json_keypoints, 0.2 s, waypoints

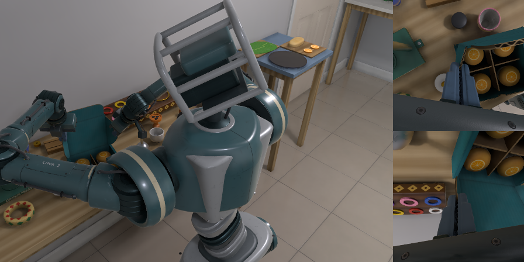R 533 -27 150, 56 11 -82, -28 96 -6, 2. L 576 156 194, 33 -18 -93, -62 -78 -7, 2. Base. Camera -449 540 980, 57 -57 -59, -69 -72 4
{"right": {"points": [465.8, -41.0, 248.6, 536.6, -37.8, 151.1, 530.4, -16.7, 149.8]}, "left": {"points": [536.6, 178.1, 305.4, 569.5, 147.9, 193.5, 583.1, 164.9, 195.0]}, "base": [0.0, 0.0, 0.000]}

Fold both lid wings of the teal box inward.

{"right": {"points": [454.0, -23.5, 242.0, 528.6, -29.1, 147.6, 526.1, -9.3, 146.6]}, "left": {"points": [522.3, 171.7, 301.2, 563.6, 144.7, 191.4, 573.4, 162.0, 192.6]}, "base": [0.0, -0.1, 0.000]}
